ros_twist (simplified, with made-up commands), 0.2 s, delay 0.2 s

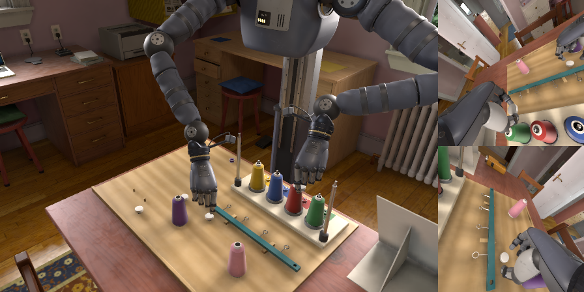R 480 52 65, -1 1 -100, 60 80 0, 24, tips 15 20 125, 15 74 125, 6 44 74, -10 40 66, -21 39 60. L 341 272 169, 0 0 -100, -98 -21 0, 9, tips 15 -33 124, 15 -68 125, 7 -45 63, -10 -43 56, -22 -42 51. Base. Camera 1048 582 746, -65 -56 -52, -65 76 -1

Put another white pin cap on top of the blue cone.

right_twist: {linear: {x: 0.002, y: 0.002, z: -0.002}, angular: {x: 0.00, y: 0.00, z: 0.00}}
right_gripper: {position: 0.024}
right_thumb: {thumb_x: 0.000, thumb_y: 0.000, thumb_z: 0.000}
right_index: {index_x: 0.000, index_y: 0.000, index_z: 0.000}
right_middle: {middle_x: 0.000, middle_y: 0.000, middle_z: 0.000}
right_ring: {ring_x: 0.000, ring_y: 0.000, ring_z: 0.000}
right_little: {little_x: 0.000, little_y: 0.000, little_z: 0.000}
left_twist: {linear: {x: -0.036, y: 0.051, z: 0.006}, angular: {x: 0.00, y: 0.00, z: 0.00}}
left_gripper: {position: 0.000}
left_thumb: {thumb_x: 0.000, thumb_y: 0.000, thumb_z: 0.000}
left_index: {index_x: 0.000, index_y: 0.000, index_z: 0.000}
left_middle: {middle_x: 0.000, middle_y: 0.000, middle_z: 0.000}
left_ring: {ring_x: 0.000, ring_y: 0.000, ring_z: 0.000}
left_little: {little_x: 0.000, little_y: 0.000, little_z: 0.000}
cmd_vel: {linear: {x: 0.000, y: 0.000}, angular: {z: 0.00}}
